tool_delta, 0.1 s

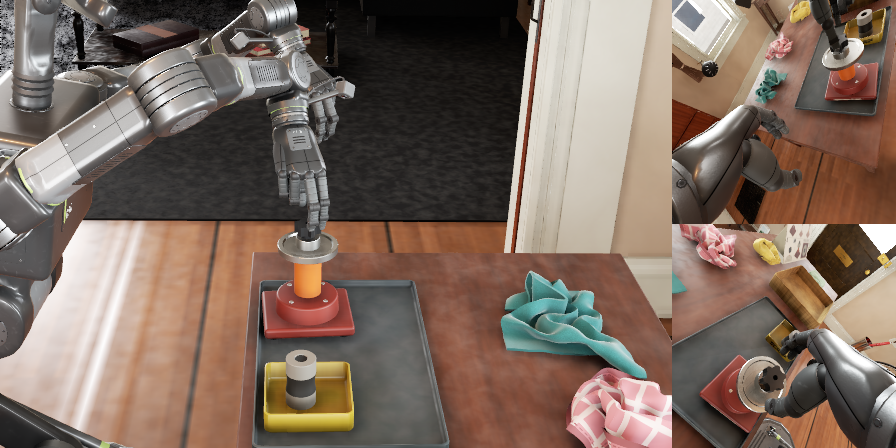R -28 733 1464, 1 100 0, 29 -1 -96, 70, tips 14 4 124, 24 89 125, 6 90 126, -10 41 63, -22 40 56. L -38 706 1745, 0 100 0, -74 0 67, 56, tips 15 -11 125, 23 -82 126, 6 -82 125, -10 -40 66, -22 -39 59. Base. Camera 945, 1 46 89, 100 -2 0

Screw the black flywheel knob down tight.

R484513467500500493501t500499500i500500500m500500500r500500501l501500502 L500500500500500500501t500500500i500500500m500499500r500500500l501500500 B500500500
